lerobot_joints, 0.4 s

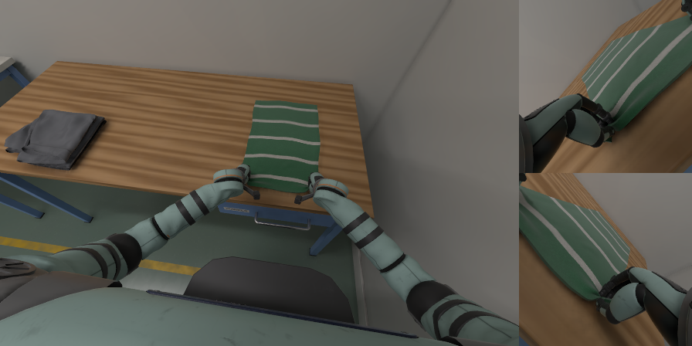R joints 17 19 -38 93 16 -72 67, 459 -119 813, 7 0 -100, 100 3 7, 4, tips 15 37 99, 18 52 103, 4 54 103. L joints 18 21 -40 93 15 -72 69, 459 119 815, 9 0 -100, -100 3 -9, 0, tips 13 -38 102, 20 -49 105, 3 -48 105. Torso joints 352. Base. Head 8 55. Camera 79 10 1470, 54 8 -84, 14 -99 0
{"right_j1.pos": 17.0, "right_j2.pos": 19.3, "right_j3.pos": -38.0, "right_j4.pos": 92.6, "right_j5.pos": 15.8, "right_j6.pos": -72.2, "right_j7.pos": 66.6, "right_grip.pos": 5, "right_thumb_x.pos": 14.9, "right_thumb_y.pos": 36.8, "right_thumb_z.pos": 99.4, "right_index_x.pos": 17.9, "right_index_y.pos": 52.2, "right_index_z.pos": 103.4, "right_middle_x.pos": 3.5, "right_middle_y.pos": 54.2, "right_middle_z.pos": 103.3, "left_j1.pos": 17.7, "left_j2.pos": 20.8, "left_j3.pos": -40.1, "left_j4.pos": 93.3, "left_j5.pos": 15.1, "left_j6.pos": -71.9, "left_j7.pos": 69.4, "left_grip.pos": 0, "left_thumb_x.pos": 12.6, "left_thumb_y.pos": -37.7, "left_thumb_z.pos": 101.9, "left_index_x.pos": 20.0, "left_index_y.pos": -49.2, "left_index_z.pos": 105.3, "left_middle_x.pos": 3.0, "left_middle_y.pos": -47.6, "left_middle_z.pos": 104.6, "t1.pos": 352.5, "forward.pos": 0.0, "left.pos": 0.0, "turn_left.pos": 0.0, "pan.pos": 8.0, "tilt.pos": 55.1}

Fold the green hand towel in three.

{"right_j1.pos": 18.0, "right_j2.pos": 19.8, "right_j3.pos": -38.8, "right_j4.pos": 91.4, "right_j5.pos": 16.2, "right_j6.pos": -71.5, "right_j7.pos": 67.3, "right_grip.pos": 0, "right_thumb_x.pos": 14.4, "right_thumb_y.pos": 38.4, "right_thumb_z.pos": 100.8, "right_index_x.pos": 16.9, "right_index_y.pos": 45.2, "right_index_z.pos": 102.4, "right_middle_x.pos": 3.6, "right_middle_y.pos": 51.2, "right_middle_z.pos": 102.6, "left_j1.pos": 17.9, "left_j2.pos": 20.8, "left_j3.pos": -40.2, "left_j4.pos": 92.9, "left_j5.pos": 15.0, "left_j6.pos": -71.6, "left_j7.pos": 69.4, "left_grip.pos": 0, "left_thumb_x.pos": 16.4, "left_thumb_y.pos": -60.4, "left_thumb_z.pos": 89.5, "left_index_x.pos": 16.1, "left_index_y.pos": -28.7, "left_index_z.pos": 95.1, "left_middle_x.pos": 3.9, "left_middle_y.pos": -38.3, "left_middle_z.pos": 100.1, "t1.pos": 353.1, "forward.pos": 0.0, "left.pos": 0.0, "turn_left.pos": 0.0, "pan.pos": 8.1, "tilt.pos": 55.1}
